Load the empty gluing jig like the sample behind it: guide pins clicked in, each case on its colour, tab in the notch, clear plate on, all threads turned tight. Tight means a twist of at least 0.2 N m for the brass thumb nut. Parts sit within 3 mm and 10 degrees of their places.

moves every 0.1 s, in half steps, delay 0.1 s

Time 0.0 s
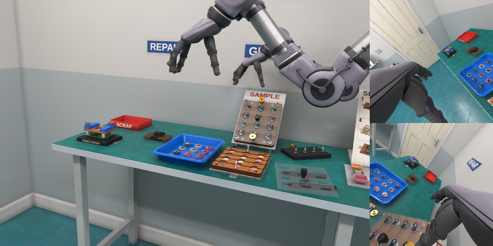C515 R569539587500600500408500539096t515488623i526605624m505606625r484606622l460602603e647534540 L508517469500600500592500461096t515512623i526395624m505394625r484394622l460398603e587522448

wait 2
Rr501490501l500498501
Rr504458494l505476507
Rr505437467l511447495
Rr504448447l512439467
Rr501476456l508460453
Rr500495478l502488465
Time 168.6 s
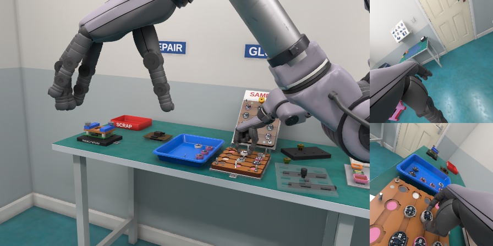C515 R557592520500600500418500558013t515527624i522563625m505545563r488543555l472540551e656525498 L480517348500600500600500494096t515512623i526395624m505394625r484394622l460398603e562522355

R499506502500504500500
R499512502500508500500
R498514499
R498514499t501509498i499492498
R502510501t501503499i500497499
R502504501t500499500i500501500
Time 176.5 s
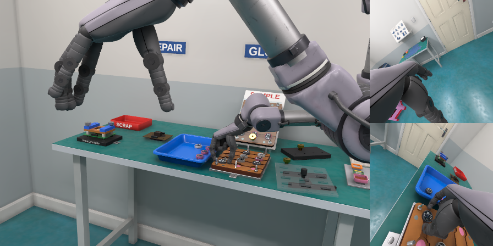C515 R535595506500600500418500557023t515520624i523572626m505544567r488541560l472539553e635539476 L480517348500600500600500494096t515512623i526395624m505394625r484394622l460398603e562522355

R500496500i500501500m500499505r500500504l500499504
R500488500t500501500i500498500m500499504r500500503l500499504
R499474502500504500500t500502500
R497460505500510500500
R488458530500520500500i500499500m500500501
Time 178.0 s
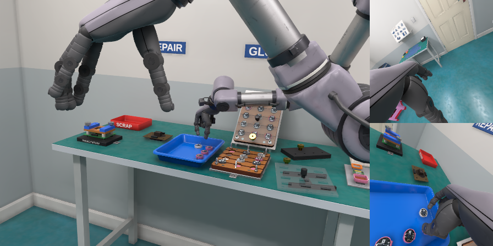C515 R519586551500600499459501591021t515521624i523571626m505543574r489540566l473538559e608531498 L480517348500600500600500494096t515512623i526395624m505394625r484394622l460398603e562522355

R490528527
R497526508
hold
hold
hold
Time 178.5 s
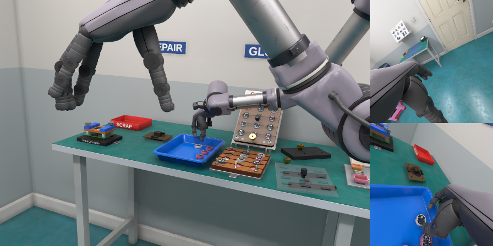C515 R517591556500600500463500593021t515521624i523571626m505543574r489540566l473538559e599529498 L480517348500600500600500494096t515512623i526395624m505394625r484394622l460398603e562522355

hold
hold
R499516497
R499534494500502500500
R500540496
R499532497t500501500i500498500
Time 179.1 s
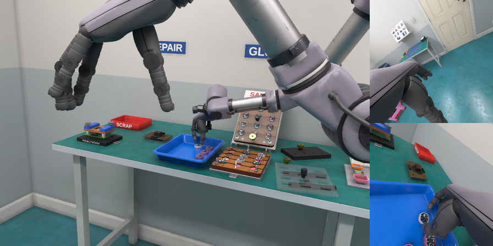C515 R517595555500600500464500593021t515521624i523571626m505543574r489540566l473538559e598529497 L480517348500600500600500494096t515512623i526395624m505394625r484394622l460398603e562522355

R500520500t500505500i500495500
R500510500
Rt500505500i500495500
Rt500504500i500495500
Rt500504500i500495500
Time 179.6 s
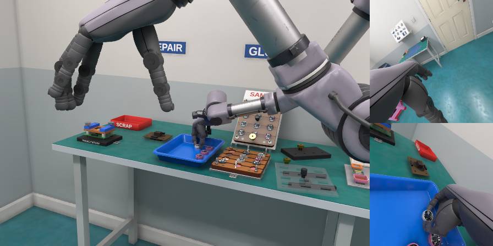C515 R517599555500600500464500593014t515526625i522566626m505543574r489540566l473538559e596529495 L480517348500600500600500494096t515512623i526395624m505394625r484394622l460398603e562522355

Rt500503499i500497499
R500498500t500507498i499493498m500500498r500500498l500500499
R500482500500496500500t501512497i499489496m500500497r500500497l500500497
R501462498500492500500m500500497
R509442489500482500500t502512497i499488496m500500497r500500497
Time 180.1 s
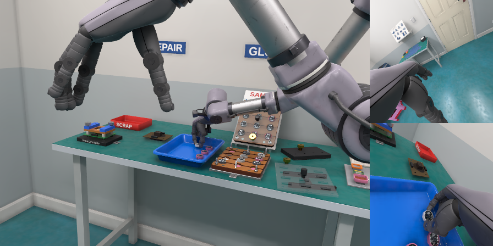C515 R517595555500600501461499592011t514528624i522564625m505543572r489540563l473538557e599529496 L480517348500600500600500494096t515512623i526395624m505394625r484394622l460398603e562522355

R518436471500472500500i499489497m500500497r500500497l500500498
R533456443498468499500m500500497l500500498
R548480419498466499500m500500497r500500497l500500498
R555496405497466501500m500500497l500501498
R557502401497466501500m500500497r500501497l500501498
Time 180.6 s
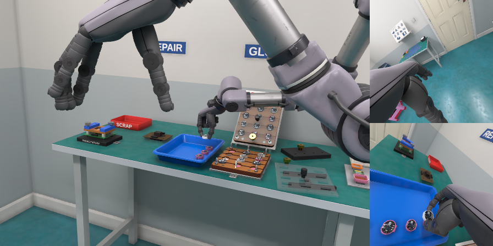C515 R525585542500600501440499580011t514528624i522564626m505543568r489540559l473538554e616531499 L480517348500600500600500494096t515512623i526395624m505394625r484394622l460398603e562522355

R556502403498466499500
R553504408498468499500t503511497i499488496m500500497l500501498
R546512418498472499500m500501498r500501499
R538522436499478502500
R522528462499486502500
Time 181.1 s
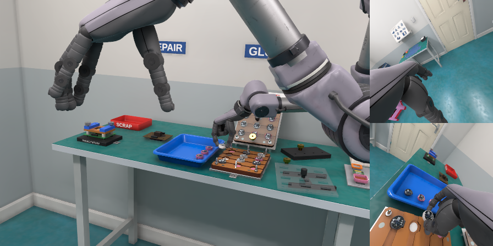C515 R538587519500600500421500561011t515528624i522564625m505544564r488541557l472540551e637534492 L480517348500600500600500494096t515512623i526395624m505394625r484394622l460398603e562522355

R509530482m500501499r500501499
R500520496
R501508498
hold
hold
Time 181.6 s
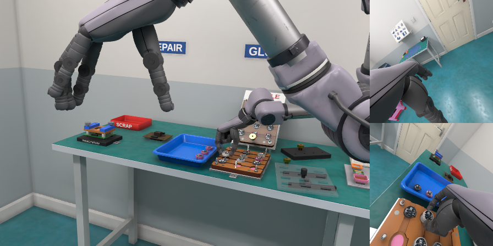C515 R540592516500600500418500558012t515528624i522564625m505545563r488542556l472540551e640535487 L480517348500600500600500494096t515512623i526395624m505394625r484394622l460398603e562522355

hold
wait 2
R498506499
R497514498500498500500
R498516499
R500512500t502509498i499491497
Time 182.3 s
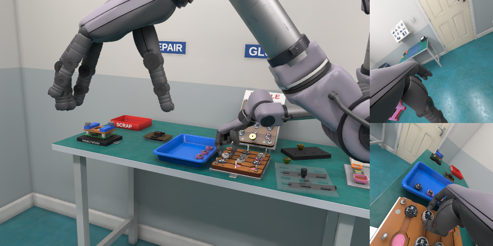C515 R539594515500600500418500557012t515528624i522564625m505545563r488542556l472540551e640535487 L480517348500600500600500494096t515512623i526395624m505394625r484394622l460398603e562522355

R500508500t501503499i500497499
R500504500t500499500i500501500
R500502500
Rt500499500i500501500
Rt500499500
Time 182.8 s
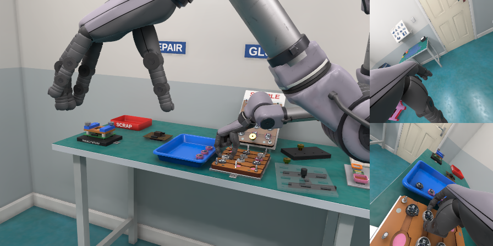C515 R539595516500600500418500557014t515526624i522566626m505545563r488542556l472540551e639535486 L480517348500600500600500494096t515512623i526395624m505394625r484394622l460398603e562522355

Rt500497500i500503500
Rt500495500i500506500m500499503r500499503l500499502
Rt501494500i501507500m500499506r500498506l500499504
Rr500498508l501498505
R500498500t500499500i500503500m500500506l500499505
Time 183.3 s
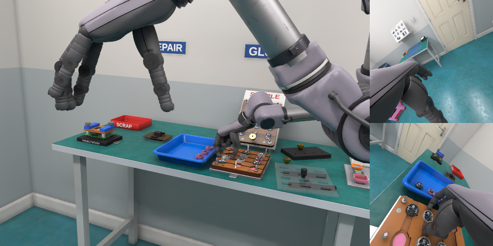C515 R539595516500600500418500557022t515521624i523572625m505544567r488541560l473539554e639535486 L480517348500600500600500494096t515512623i526395624m505394625r484394622l460398603e562522355

R500492500i500499500m500500506r500500504l500499504
R500482500500502500500l500500503
R497470501500506500500m500500503r500500502
R490462505500510500500t500501500i500499500
R465464518500518500500
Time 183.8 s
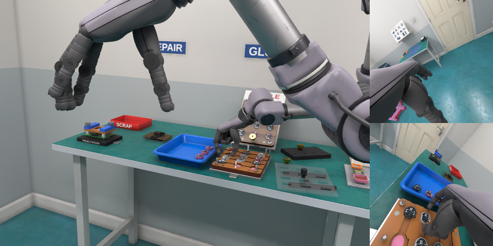C515 R539590516499600500420500560022t515521624i523572625m505544574r489540566l473538559e639535488 L480517348500600500600500494096t515512623i526395624m505394625r484394622l460398603e562522355

R440470531500524500500
R422484538500524500500
R419496539501522498500
R431510535501520498500
R449516525500516500500
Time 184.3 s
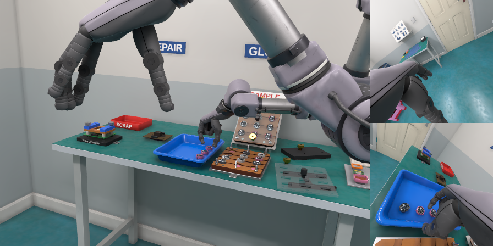C515 R523586524500600500432500574021t515521624i523571625m505544574r489540566l473538559e622537487 L480517348500600500600500494096t515512623i526395624m505394625r484394622l460398603e562522355

R472524515
R489524507
hold
R498504499
R500500500
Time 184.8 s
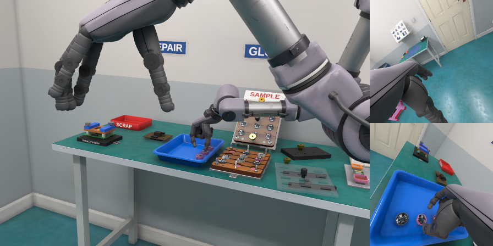C515 R517591527500600500436500577021t515521624i523571625m505544574r489540566l473538559e612537486 L480517348500600500600500494096t515512623i526395624m505394625r484394622l460398603e562522355

hold
hold
hold
R500516500
R501534498
R501540498
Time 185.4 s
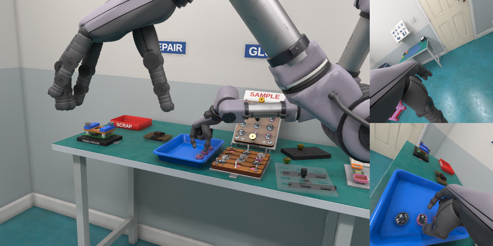C515 R517594527500600500436500577021t515521624i523571625m505544574r489540566l473538559e611537485 L480517348500600500600500494096t515512623i526395624m505394625r484394622l460398603e562522355

R501534498t500501500i500499500
R500522500t500504500i500496500
Ri500496500
R500502500t500504500i500496500
Rt500504500i500496500
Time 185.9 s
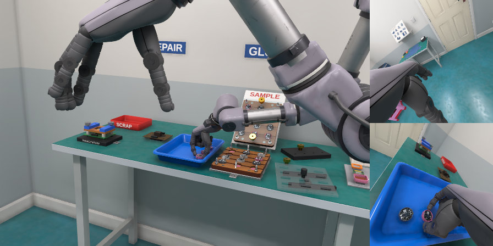C515 R517599527500600500436500577016t515524624i522568625m505544574r489540566l473538559e610537484 L480517348500600500600500494096t515512623i526395624m505394625r484394622l460398603e562522355

Ri500496500
Rt500501500i500498500
R500498500t501503499i500496499
R500482500t501507498i500492497m500500497r500500497l500500498
R503464499500498500500t501511497i499489496
R513442491501492498500i499490497m500500497r500500497l500500497
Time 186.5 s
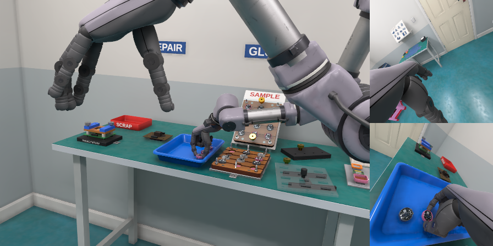C515 R517598527500600500436500577013t515526624i522565625m505544573r489540565l473538559e611537484 L480517348500600500600500494096t515512623i526395624m505394625r484394622l460398603e562522355

R527434479501488498500t501511498m500500497r500500497
R551452464500486500500t502511498m500500497l500500498
R572480448500486500500m500500497r500500497l500500498
R585498440498488499500t503510498m500500497r500500497l500500498
R585500435498488499500
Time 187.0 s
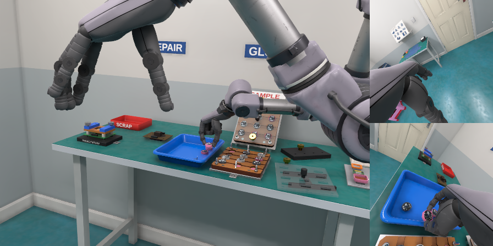C515 R527586520500600501429499571012t514528624i522565625m505544568r489540561l473538555e625537485 L480517348500600500600500494096t515512623i526395624m505394625r484394622l460398603e562522355

R584500437500488500500i499490497m500500497r500501497l500501498
R583502439500488500500
R584502437498488499500m500500497l500501498
R579504441498488499500m500501498r500501499l500501498
R565510453500488500500
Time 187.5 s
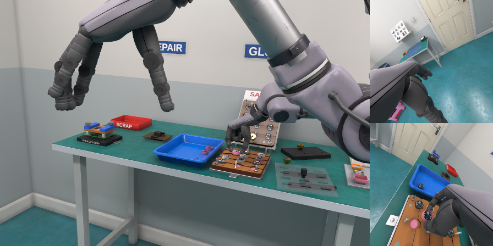C515 R551586502500600501421500562012t514528624i522565625m505544564r488541557l473539552e654534473 L480517348500600500600500494096t515512623i526395624m505394625r484394622l460398603e562522355

R550522465500492500500
R531528477498496499500
R514530490498498499500
R502520497
R500508500
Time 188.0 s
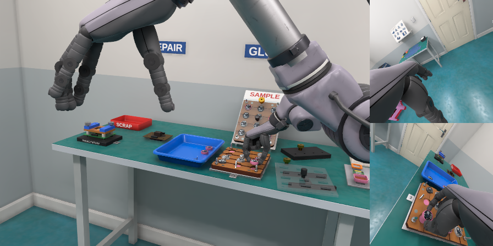C515 R561591495500600500418500558012t514528624i522565625m505545563r488542556l472539551e660532466 L480517348500600500600500494096t515512623i526395624m505394625r484394622l460398603e562522355

hold
hold
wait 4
R500498500
hold
hold
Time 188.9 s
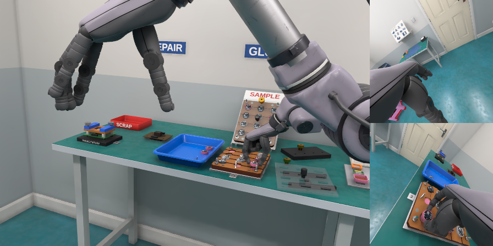C515 R561592495500600500418500558012t514528624i522565625m505545563r488542556l472539551e660532466 L480517348500600500600500494096t515512623i526395624m505394625r484394622l460398603e562522355

hold
R500508500500504500500
R500514500500506500500
R498516499
R500512500t502508498i499492498r500501500l500501500
R500508500t501503499i500497499
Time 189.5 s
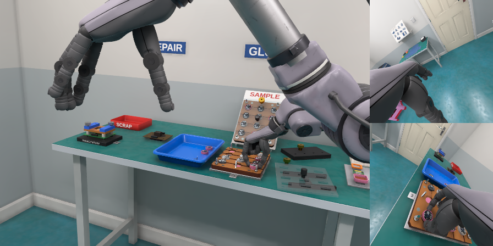C515 R561594495500600500420500560012t514528624i522565625m505545563r488542556l472539551e659533465 L480517348500600500600500494096t515512623i526395624m505394625r484394622l460398603e562522355

R500506500t500499500i500501500r500499500l500499500
Rr500499500l500499500
Rt500499500i500501500
Rt500499500i500501500
Rt500497500i500503500
Rt500496500i500504500
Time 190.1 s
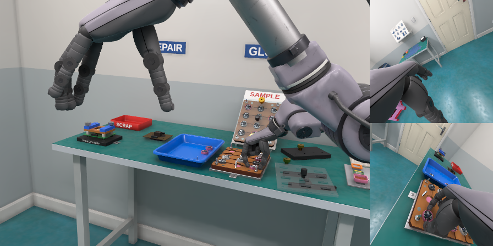C515 R561595495500600500420500560015t514525624i522566625m505545563r488542556l472539551e659533465 L480517348500600500600500494096t515512623i526395624m505394625r484394622l460398603e562522355

Ri500505500
R500498500t500498500
R500492500
R500484500500502500500m500499503r500499502l500500502
R498468503500504500500t501500500i500499500m500499507r500499505l500499505
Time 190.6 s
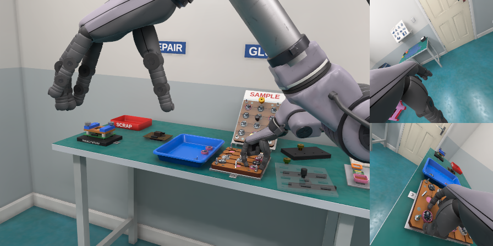C515 R561594495500600500420500560021t514522624i523572625m505545563r488542556l472539551e659533465 L480517348500600500600500494096t515512623i526395624m505394625r484394622l460398603e562522355

R491456511500508500500m500498507r500498506l500499505
R468460536500512500500m500499507r500499506l500499505
R444476564500516500500m500500505r500500505l500499504
R426486584500516500500i500501500
R423494589500516500500r500500502
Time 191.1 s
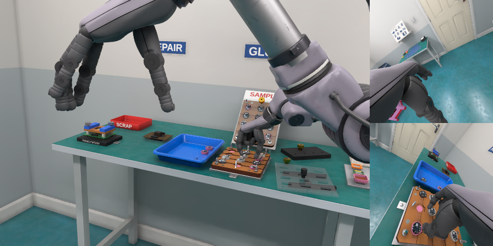C515 R555586501500600500425500566020t515522624i523571625m505543572r489540564l473538558e654534473 L480517348500600500600500494096t515512623i526395624m505394625r484394622l460398603e562522355

R423498589500518500500m500500501
R425500585502518501500
R423500589502516501500
R425500585502516501500
R432504578502516501500
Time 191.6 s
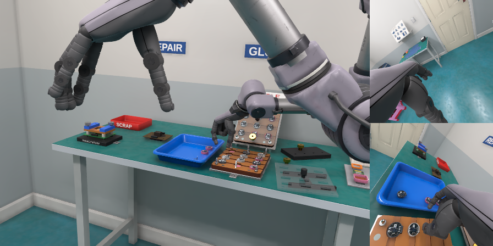C515 R533586527500600499437500578021t515522624i523572625m505543574r489540566l473537559e627535493 L480517348500600500600500494096t515512623i526395624m505394625r484394622l460398603e562522355

R443512566502514501500
R464524539500508500500
R483530520
R495522504
hold
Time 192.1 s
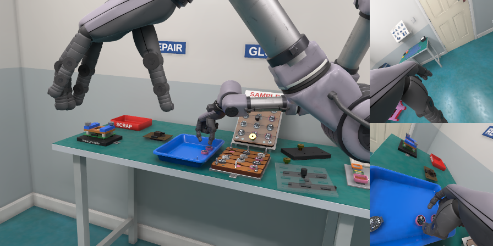C515 R522590539500600499444501583021t515522624i523572625m505543574r489540566l473537559e615534494 L480517348500600500600500494096t515512623i526395624m505394625r484394622l460398603e562522355

hold
hold
hold
hold
R501516498
R502534497
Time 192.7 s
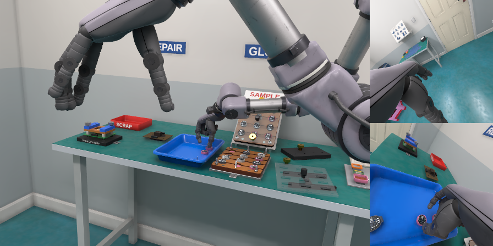C515 R522591539500600500444500583021t515522624i523572625m505543574r489540566l473537559e614534494 L480517348500600500600500494096t515512623i526395624m505394625r484394622l460398603e562522355

R502540497
R501534498t500501500
R500520500t500504500i500496500
R500510500
Rt500504500
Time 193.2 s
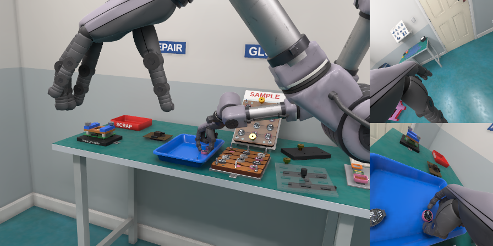C515 R523599539500600500444500583018t515524624i523570625m505543574r489540566l473537559e613535491 L480517348500600500600500494096t515512623i526395624m505394625r484394622l460398603e562522355

Rt500503500i500496500
Rt500503500
Rt500503500i500496500
R500496500501498498500t500501500i500499500
R500480500t501506499i500495499m500500498r500500498l500500498
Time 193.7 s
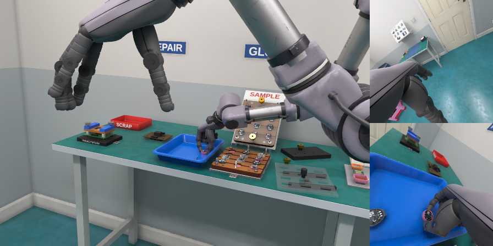C515 R523599539500600500444500583013t515527624i522566626m505543574r489540566l473537559e612535491 L480517348500600500600500494096t515512623i526395624m505394625r484394622l460398603e562522355

R501462498500496500500t501507498i499493498m500500497r500500497
R508442486500488500500t501509498i499491498m500500497l500500497
R523434467500482500500m500500497r500500497
R542452441500478500500t501509498i499491497m500500497r500500497l500500498
R554482421500480500500t502510498i499490497m500500497l500500498
